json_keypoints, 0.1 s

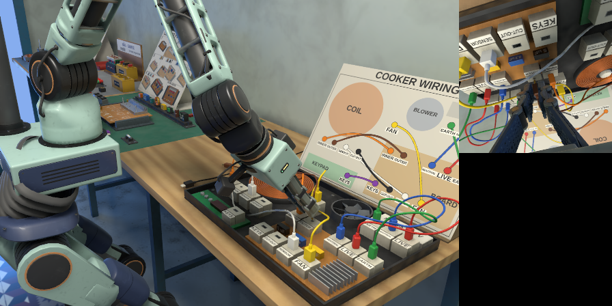R 314 -470 876, 65 -4 -76, 3 100 -3, 11. Base. Camera -195 -942 1257, 53 76 -38, 82 -58 0
{"arm": {"points": [236.4, -465.5, 967.3, 313.7, -485.4, 876.4, 314.6, -454.7, 875.6]}, "base": [0.0, 0.0, 0.000]}

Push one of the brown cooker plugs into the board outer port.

{"arm": {"points": [236.4, -465.6, 962.4, 313.7, -480.3, 871.3, 314.3, -460.3, 870.8]}, "base": [-0.1, 0.2, 0.000]}
